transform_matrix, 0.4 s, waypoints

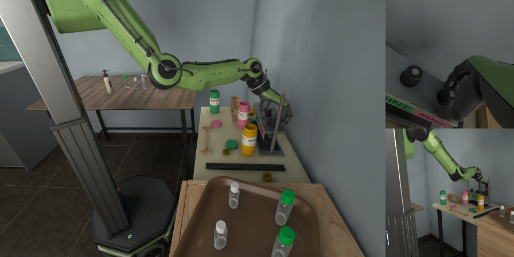R 551 -467 899, -6 -9 -99, 76 -65 1, 43, tips 15 17 125, 24 75 125, 6 76 126, -10 40 65. Base. Camera -9 -865 1292, 40 74 -55, 86 -50 -6
matrix: 0.650 0.758 -0.058 0.551 0.752 -0.653 -0.090 -0.467 -0.106 0.015 -0.994 0.899; gripper: 0.043; thumb: 0.015 0.017 0.125; index: 0.024 0.075 0.125; middle: 0.006 0.076 0.126; ring: -0.010 0.040 0.065
base: 0.000 0.000 0.000

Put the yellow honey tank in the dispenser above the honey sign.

matrix: 0.676 0.734 -0.061 0.549 0.729 -0.679 -0.087 -0.463 -0.106 0.014 -0.994 0.928; gripper: 0.064; thumb: 0.015 0.007 0.125; index: 0.024 0.087 0.125; middle: 0.006 0.087 0.126; ring: -0.010 0.040 0.066
